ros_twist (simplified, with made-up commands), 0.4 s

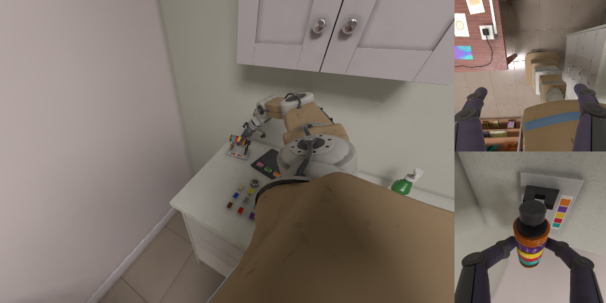R 362 -776 95, 52 -14 -84, -8 97 -21, 36, tips 0 -26 145, 0 27 146. L 304 166 456, 0 0 -100, 0 -100 0, 126, tips 0 75 146, 0 -74 147. Base. Head -61 38. Camera 57 -79 611, 38 -68 -62, -87 -49 0

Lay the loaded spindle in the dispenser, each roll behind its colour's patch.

right_twist: {linear: {x: 0.001, y: 0.002, z: -0.021}, angular: {x: 0.01, y: 0.04, z: 0.00}}
right_gripper: {position: 0.021}
right_thumb: {thumb_x: 0.000, thumb_y: 0.000, thumb_z: 0.000}
right_index: {index_x: 0.000, index_y: 0.000, index_z: 0.000}
left_twist: {linear: {x: 0.000, y: 0.000, z: 0.000}, angular: {x: 0.00, y: 0.00, z: 0.00}}
left_gripper: {position: 0.126}
left_thumb: {thumb_x: 0.000, thumb_y: 0.000, thumb_z: 0.000}
left_index: {index_x: 0.000, index_y: 0.000, index_z: 0.000}
cmd_vel: {linear: {x: 0.000, y: 0.000}, angular: {z: 0.000}}
head: {pan: 0.00, tilt: 0.00}
